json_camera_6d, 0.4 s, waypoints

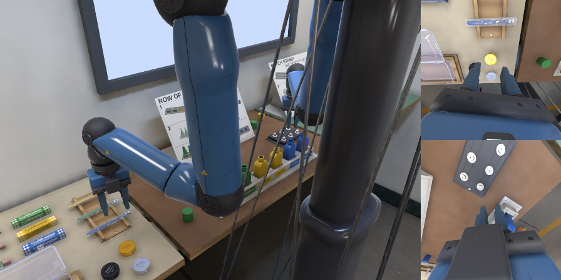R 344 -64 1319, 4 88 48, 99 1 -11, 19. L -254 178 839, 2 87 49, 88 -25 40, 45. Base. Camera 710, -2 -87 -49
{"right": {"position": [0.344, -0.064, 1.319], "rotation": [0.101, -0.478, 0.872, 0.994, 0.010, -0.110], "gripper": 0.019}, "left": {"position": [-0.254, 0.178, 0.839], "rotation": [-0.474, -0.426, 0.770, 0.880, -0.248, 0.404], "gripper": 0.045}, "base": [0.000, 0.000, 0.000]}

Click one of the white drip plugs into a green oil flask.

{"right": {"position": [0.326, -0.037, 1.376], "rotation": [-0.129, -0.481, 0.867, 0.991, -0.077, 0.105], "gripper": 0.019}, "left": {"position": [-0.254, 0.178, 0.839], "rotation": [-0.474, -0.427, 0.770, 0.880, -0.249, 0.404], "gripper": 0.045}, "base": [0.000, 0.000, 0.000]}
